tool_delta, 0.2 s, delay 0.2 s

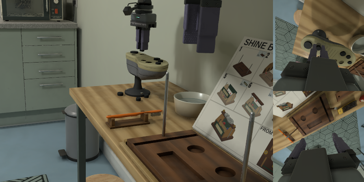R 113 76 589, 0 100 0, 8 0 -100, 94. L 29 186 1233, 0 100 0, 62 0 -78, 16. Base. Camera 367, 1 28 96, 100 -4 0

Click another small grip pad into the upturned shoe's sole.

R500500500 L500500508500500500484 B500500500
